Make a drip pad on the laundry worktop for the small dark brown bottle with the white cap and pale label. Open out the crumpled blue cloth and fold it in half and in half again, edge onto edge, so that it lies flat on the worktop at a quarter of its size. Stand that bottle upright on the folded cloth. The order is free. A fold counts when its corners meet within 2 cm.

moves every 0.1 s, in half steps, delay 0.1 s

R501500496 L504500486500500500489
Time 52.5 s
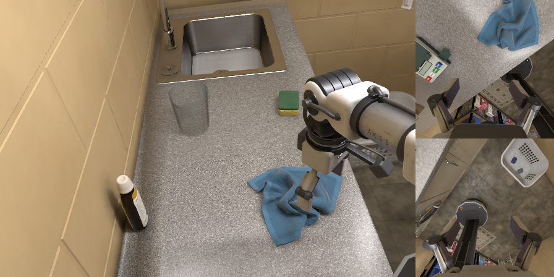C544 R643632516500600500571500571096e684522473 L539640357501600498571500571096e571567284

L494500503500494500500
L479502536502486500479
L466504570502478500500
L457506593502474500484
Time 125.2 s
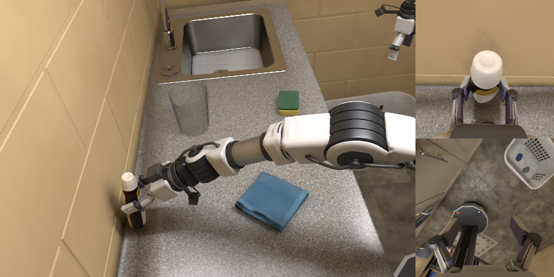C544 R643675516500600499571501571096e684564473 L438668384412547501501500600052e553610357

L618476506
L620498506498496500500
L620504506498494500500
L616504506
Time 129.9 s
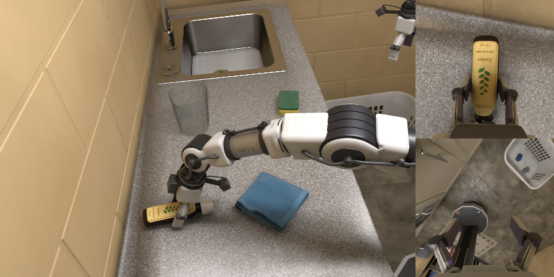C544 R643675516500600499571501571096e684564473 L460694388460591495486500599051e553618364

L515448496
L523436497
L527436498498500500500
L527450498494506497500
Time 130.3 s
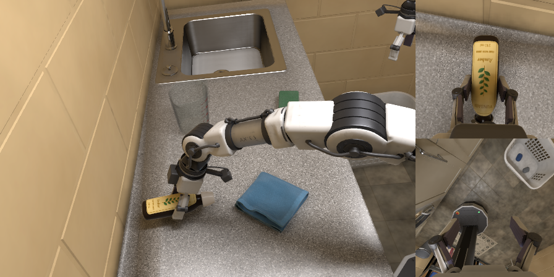C544 R643675516500600499571501571096e684564473 L462684388459591495487500599051e554609362

L525466497490514497500
L527474498484522496500
L533472498480528495500
L536466499478530495500
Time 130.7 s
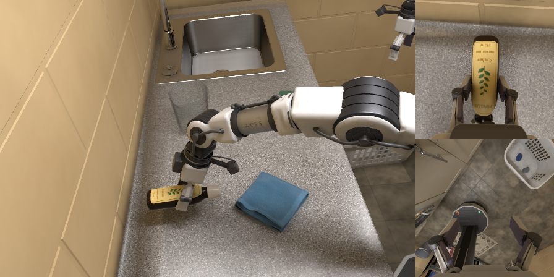C544 R643675516500600499571501571096e684564473 L467677389461592492497507600051e557601360

L537466497478532495500
L537470497476532497500
L535474497474532497500
L537474497474532497500
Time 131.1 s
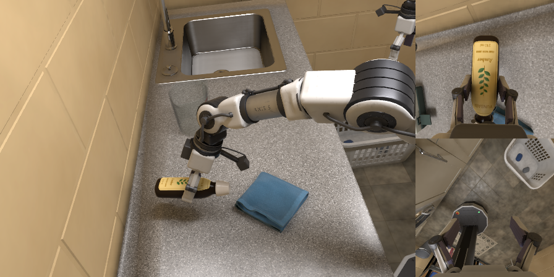C544 R643675516500600499571501571096e684564473 L473671389461591487518522596051e560593359

L535474497475532495500
L537476497475532495500
L535476497473534494500
L534478499472534496500
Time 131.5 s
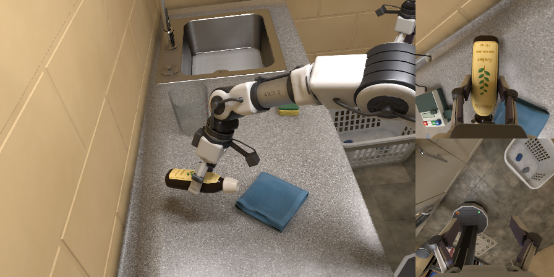C544 R643675516500600499571501571096e684564473 L480667390460590480539536585051e563587360

L535480497470534496500
L535482497470532496500
L535482497468534496500
L535484497470534496500
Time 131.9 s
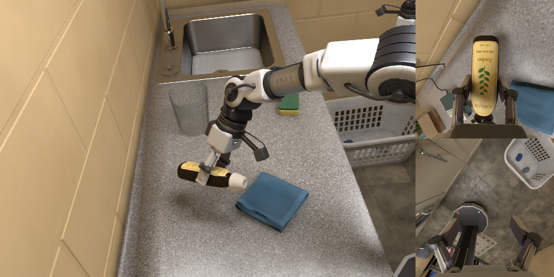C544 R643675516500600499571501571096e684564473 L486663390457586472557550565051e567581361

L535486497468534496500
L535486497469534494500
L534488499467532493500
L534490499467534493500
